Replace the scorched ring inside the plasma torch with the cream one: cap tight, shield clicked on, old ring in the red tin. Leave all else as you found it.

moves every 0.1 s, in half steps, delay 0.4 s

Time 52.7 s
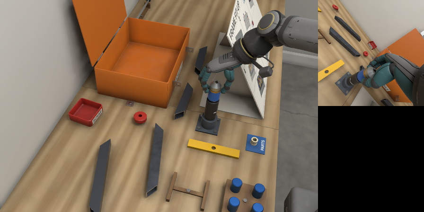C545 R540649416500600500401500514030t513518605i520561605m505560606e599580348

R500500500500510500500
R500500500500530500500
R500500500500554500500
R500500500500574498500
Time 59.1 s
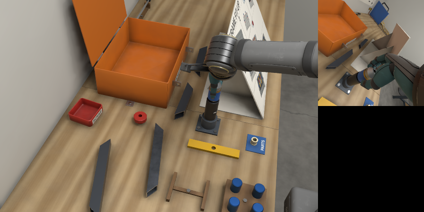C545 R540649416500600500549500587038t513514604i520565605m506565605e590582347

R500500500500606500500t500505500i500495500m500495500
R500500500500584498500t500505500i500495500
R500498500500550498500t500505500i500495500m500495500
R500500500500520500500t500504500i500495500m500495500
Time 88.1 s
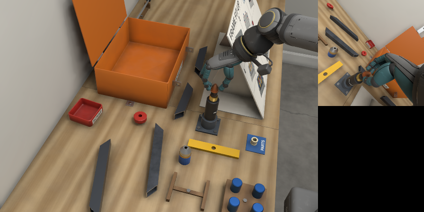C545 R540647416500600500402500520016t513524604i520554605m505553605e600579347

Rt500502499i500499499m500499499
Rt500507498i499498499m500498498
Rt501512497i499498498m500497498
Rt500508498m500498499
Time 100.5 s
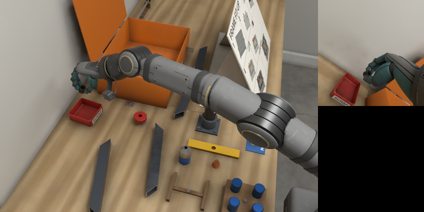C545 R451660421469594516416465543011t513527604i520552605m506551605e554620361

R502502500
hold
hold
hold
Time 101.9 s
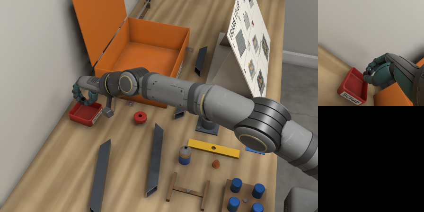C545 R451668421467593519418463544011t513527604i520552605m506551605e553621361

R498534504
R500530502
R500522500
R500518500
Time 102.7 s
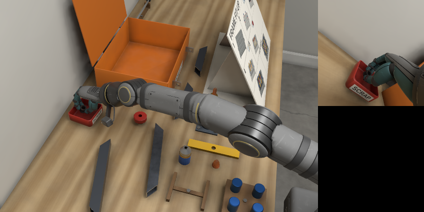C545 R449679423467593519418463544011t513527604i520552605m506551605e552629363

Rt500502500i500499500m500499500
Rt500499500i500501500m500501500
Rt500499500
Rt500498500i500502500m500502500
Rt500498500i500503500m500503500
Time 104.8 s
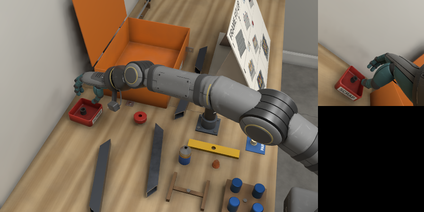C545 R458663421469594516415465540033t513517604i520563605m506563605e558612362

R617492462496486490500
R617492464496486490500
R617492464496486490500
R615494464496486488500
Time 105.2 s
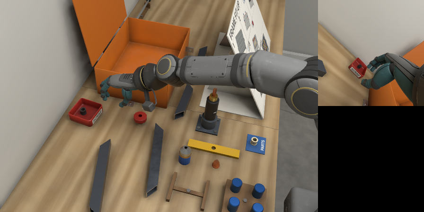C545 R479661413474596512410471532034t513516604i520563605m506563605e575594361

R615494464496486488500
R615494464496486488500
R617492466498486490500
R617494470498486490500
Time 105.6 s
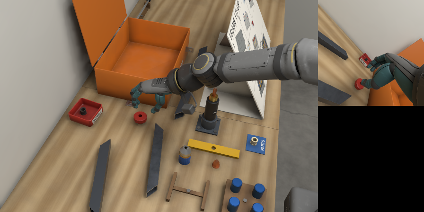C545 R500660406479597509406477524034t513516604i520563605m506563605e591584357

R619498474496486490500
R619504482496486488500
R620506492496486488500
R620512500496484488500
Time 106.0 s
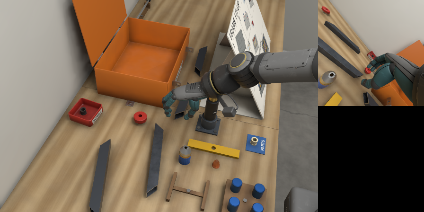C545 R521658400484598506403483515034t513516604i520563605m506563605e601579345

R620516508496484488500
R619520514496486488500
R615524516496486488500
R595542517496488490500
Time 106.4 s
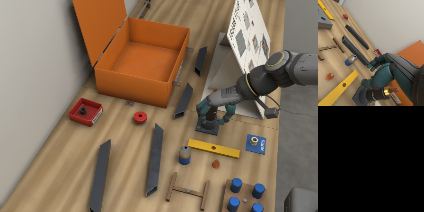C545 R544659397490599503401489506034t513516604i520563605m506563605e607578337

R570556514498488490500
R538560509498490492500
R516548505498492494500
R502530502
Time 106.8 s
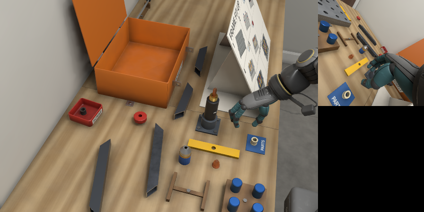C545 R564664399496600501400496497034t513516604i520563605m506563605e609578338

hold
R498502500500500498500
hold
hold
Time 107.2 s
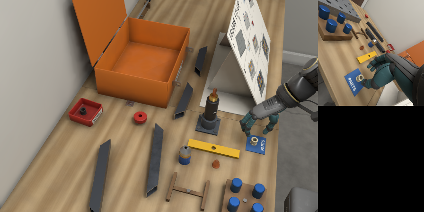C545 R569673400499600499400499492034t513516604i520563605m506563605e607579345

hold
hold
hold
hold
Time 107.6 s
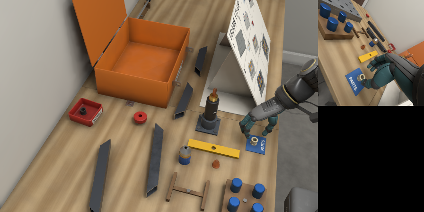C545 R569674400500600499400500492034t513516604i520563605m506563605e607579345

hold
R498502500
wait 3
R500512502502500500500t500503500i500497500m500497500
R502522502i500499500m500499500
R504528502t500507499i499497499m500497499
R502528502t500501500i500499500m500499500
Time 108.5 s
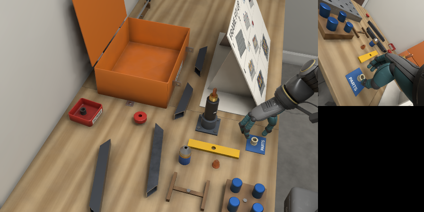C545 R569674400500600499400500492034t513516604i520563605m506563605e607579345

R500524502t500504500i500498500m500498500
R500522500t500498501i500500501
Rt500502500i500499500
R498506500t500498500
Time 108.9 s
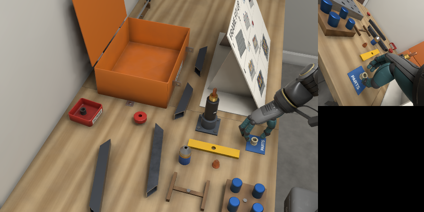C545 R570678400500600500400500492026t513521604i520560605m505560605e606579348

hold
Rt500502500i500498500m500498500
Rt500504500i500496500m500496500
Rm500496500
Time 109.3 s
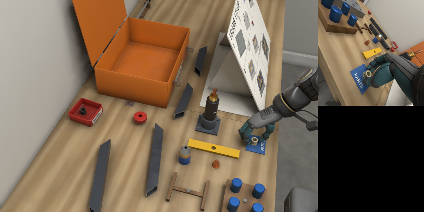C545 R570681400500600500400500492025t513521604i520559605m505559605e606580350

Rt500504500i500496500m500495500
Rt500504500i500496500m500495500
Ri500496500m500495500
Rt500504500i500495500m500495500
Rt499500500i500499500m500499500
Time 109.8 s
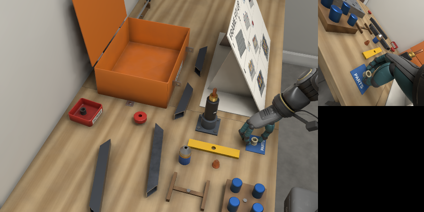C545 R570681400500600500400500492019t513524604i520555605m505555605e606580350

Rt500504498i500499499m500499499
Rt501509497i499498499m500498498
R500498500t501512497i499496499m500496498
R500484500t501510497
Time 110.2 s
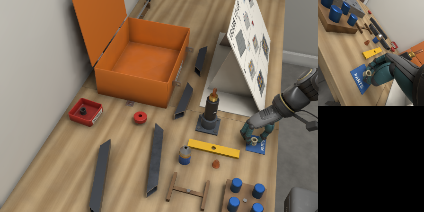C545 R570681400500600500400500492013t513526605i520552606m506551606e606580350

R500468500500502500500i499494498m499495498
R498442502500506500500
R498420500500510500500
R498398500500514500500
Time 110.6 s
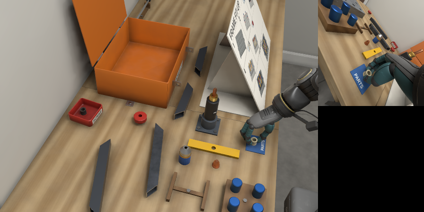C545 R570681400500600500400500492011t513528604i520553605m506551605e606580350

R498384502500516500500
R490380506500516500500
R476384513500516500500
R449404528500516500500
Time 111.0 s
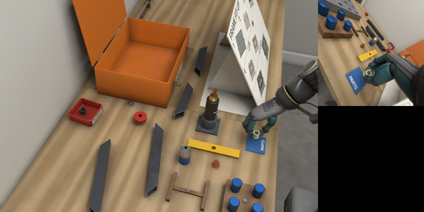C545 R570669400500600500400500496011t513528604i520552605m505550605e609578339

R423428541498516500500
R404458551498516500500
R396480556500516500500
R400496551500516500500
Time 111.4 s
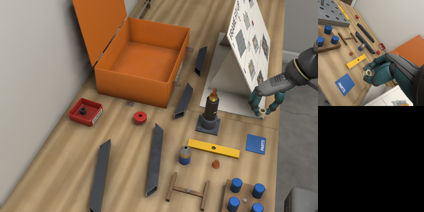C545 R567648402500600501400500507011t513528604i520552605m505550605e611578330

R411504545500514502500
R439516532502510502500
R465524519502508502500
R484520509
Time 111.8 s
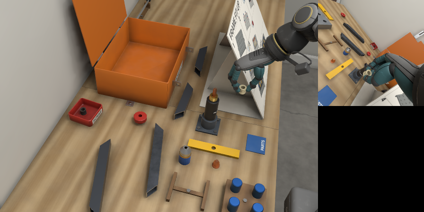C545 R550640411501600500401501517011t513528604i520552605m505550605e606578341

hold
hold
hold
hold
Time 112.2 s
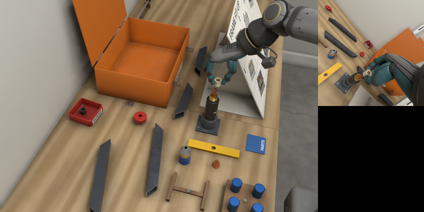C545 R540643416500600500403500523011t513528604i520552605m505550605e603579346

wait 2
R500502500
R502506500
R504510500t500509498
R502512502
R500512502
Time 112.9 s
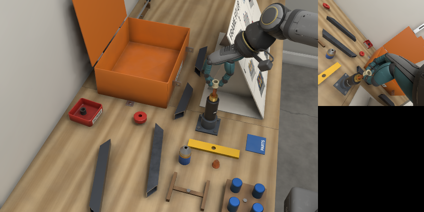C545 R540644416500600500403500524011t513528604i520552605m505550605e603579346

R498514500
R500514500
R500512500
R500512500
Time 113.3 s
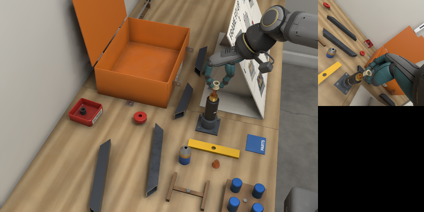C545 R540645416500600500403500524011t512527604i520552605m505550605e603579347

R498512500
R498514500
R498514500
R500512500
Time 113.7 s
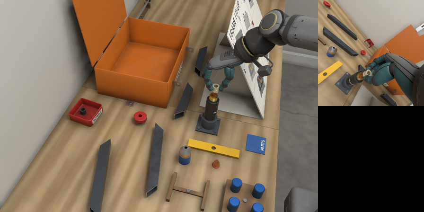C545 R540648416500600500403500524011t512527604i520552605m505550605e603579347

R500512502
R500510502m501497499
hold
hold
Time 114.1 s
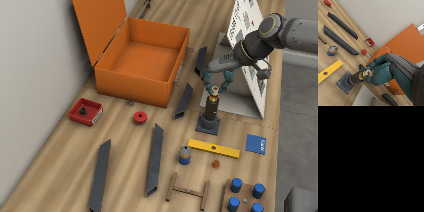C545 R540650416500600500403500524011t512527604i520552605m505550605e603579348

Rt501507498i499496499m500497499
Rt500502500i500499500m500499500
Rt500499500i500501500m499500500
Rt500499500i500501500m500501500
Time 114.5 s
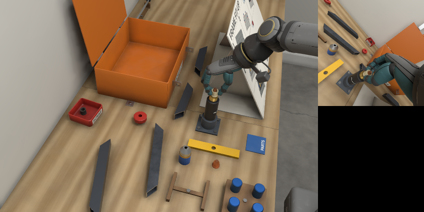C545 R540652416500600500403500524012t512527605i520552605m506551605e603579348

Rt500498500i500502500m500502500
Rt500498500i500503500m500503500
R498500500t500494500i500506500m500507500
hold
Ri500503500
hold
R500496500
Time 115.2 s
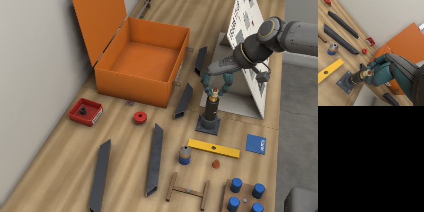C545 R540652416500600500403500524017t512525605i520555605m505554605e602580348

R500480500
R500458498t501498500i500502500m500502500
R500440488500496500500t501496500i500504500m500504500
R501436468500490500500
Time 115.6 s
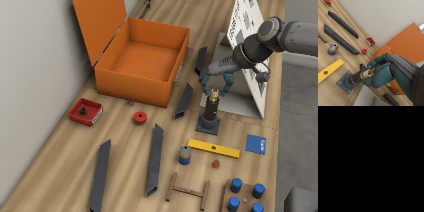C545 R540652416500600500403500524026t512520605i520559605m505559605e603580348

R502454434500486500500i500502500m500502500
R505478402500484500500t500499500
R506498382500484498500
R506512378498484498500e533502417
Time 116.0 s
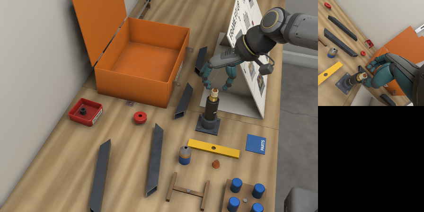C545 R540643414500600500402500521032t513517605i520562605m505562605e604579344

R504540392498484500500
R505570412498482500500
R502598444500482500500
R501612474500484498500
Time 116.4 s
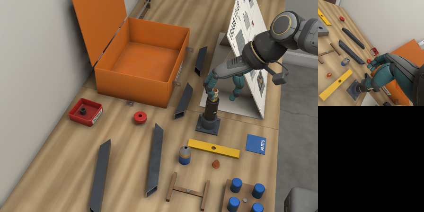C545 R541640394500600501401500511034t513516605i520563605m505563605e610578330

R500614492498486498500
R500604500498486500500
R500582502500488500500
R500558502
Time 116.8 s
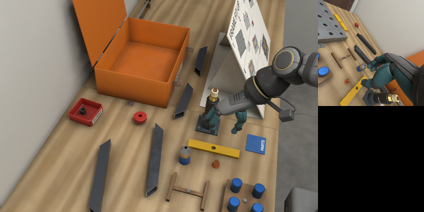C545 R542656381500600501400500500034t513516605i520563605m505563605e612578327

R500532500500496500500
R498512500500498500500
hold
hold
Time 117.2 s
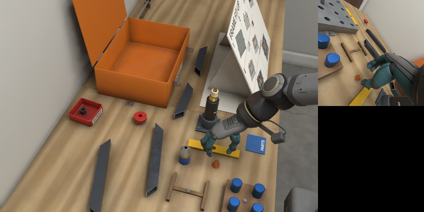C545 R542673381500600500400500493034t513516605i520563605m505563605e606578338

hold
hold
hold
R498512502t500501500i500499500m500498500
R498524502t500505500i500498500
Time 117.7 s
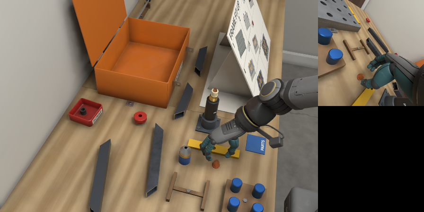C545 R542674381500600500400500492034t513516605i520563605m505563605e606578339

R498530502t500502500
R498528502t500502500i500499500
R500524502t500505499i500497500m500497500
R500520500t500501500i500499500m500499500
R500514500t500505499i500498499m500498499
Rt500499500i500499500m500499500
